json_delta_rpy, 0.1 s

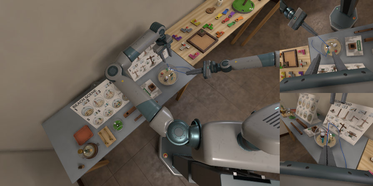R 570 102 939, 7 83 -56, 100 -8 0, 2. L 605 280 1083, -1 -30 -95, -70 68 -21, 50. Base. Camera 6 346 1898, 36 12 -93, 10 -99 -9

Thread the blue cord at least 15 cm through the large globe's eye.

{"right": {"position": {"x": 6.4, "y": -4.3, "z": -13.8}, "rotation": {"roll": -2.0, "pitch": -0.1, "yaw": 1.5}, "grip": 0.00}}
